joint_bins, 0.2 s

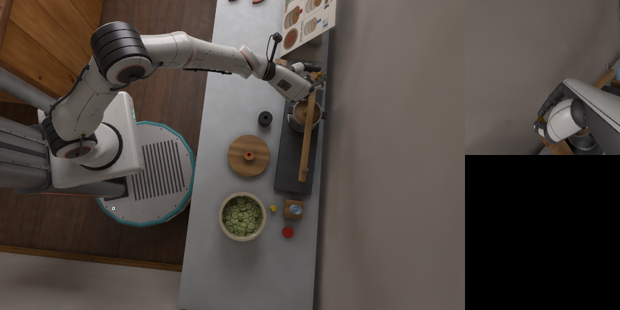R joints -14 39 100 70 -43 46, 863 91 247, 82 31 -49, 35 -94 -1, 2, tips 23 50 176, 23 83 178, 9 64 89, -14 61 79, -31 60 72. Torso joints 586. Base. Camera 465 -282 1209, 4 16 -99, 98 -20 1

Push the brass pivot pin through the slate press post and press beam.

128 130 127 127 127 130 0 128 128 128 128 128 128 128 128 128 128 128 128 128 128 128 128 128 128 128
